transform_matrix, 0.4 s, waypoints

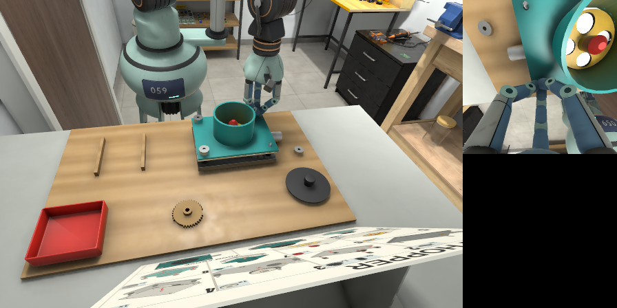R 376 265 81, 2 1 -100, -59 -81 -2, 0, tips 0 -7 146, 8 -1 146, -2 5 146. Base. Camera 915 94 470, -69 14 -71, 15 99 5
matrix: 0.808 -0.589 0.019 0.376 -0.589 -0.808 0.011 0.265 0.009 -0.020 -1.000 0.081; gripper: 0.000; thumb: 0.000 -0.007 0.146; index: 0.008 -0.001 0.146; middle: -0.002 0.005 0.146
base: 0.000 0.000 0.000

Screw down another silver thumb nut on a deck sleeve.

matrix: 0.801 -0.599 0.002 0.374 -0.599 -0.801 0.006 0.264 -0.002 -0.006 -1.000 0.081; thumb: 0.000 0.001 0.143; index: -0.004 -0.003 0.141; middle: 0.006 -0.003 0.141
